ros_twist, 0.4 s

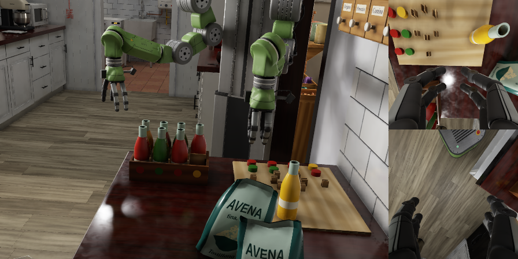R 419 -350 164, 0 0 -100, 49 87 0, 126, tips 18 -74 147, 18 74 147, -18 74 147, -18 -74 147. L 560 297 211, 0 -1 -100, 90 44 0, 28, tips 19 22 146, 18 -22 146, -18 -22 147, -18 22 147. Base. Camera 1609 632 604, -84 -43 -33, -48 88 6

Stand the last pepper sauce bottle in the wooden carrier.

right_twist: {linear: {x: 0.000, y: 0.001, z: 0.000}, angular: {x: 0.00, y: 0.00, z: 0.00}}
right_gripper: {position: 0.126}
right_thumb: {thumb_x: 0.000, thumb_y: 0.000, thumb_z: 0.000}
right_index: {index_x: 0.000, index_y: 0.000, index_z: 0.000}
right_middle: {middle_x: 0.000, middle_y: 0.000, middle_z: 0.000}
right_ring: {ring_x: 0.000, ring_y: 0.000, ring_z: 0.000}
left_twist: {linear: {x: 0.074, y: 0.210, z: -0.020}, angular: {x: 0.00, y: 0.00, z: 0.00}}
left_gripper: {position: 0.028}
left_thumb: {thumb_x: 0.000, thumb_y: 0.000, thumb_z: 0.000}
left_index: {index_x: 0.000, index_y: 0.000, index_z: 0.000}
left_middle: {middle_x: 0.000, middle_y: 0.000, middle_z: 0.000}
left_ring: {ring_x: 0.000, ring_y: 0.000, ring_z: 0.000}
cmd_vel: {linear: {x: 0.000, y: 0.000}, angular: {z: 0.000}}
